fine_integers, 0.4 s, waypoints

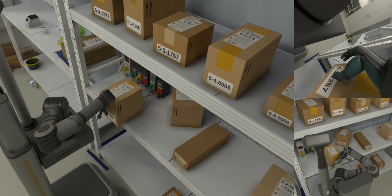R 269 -48 77, 30 6 -95, -19 98 0, 50, tips 13 8 105, 19 70 105, 6 71 105. Base. Camera -190 -947 1029, 49 57 -66, 76 -65 0
26911,-4794,7731,-2668,28200,419,5023,1311,776,10458,1948,7050,10495,562,7070,10505,0,0,0

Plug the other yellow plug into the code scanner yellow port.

29576,-4977,7694,-2647,28222,411,5021,1317,786,10460,1952,7055,10493,559,7089,10508,2,-2,-1
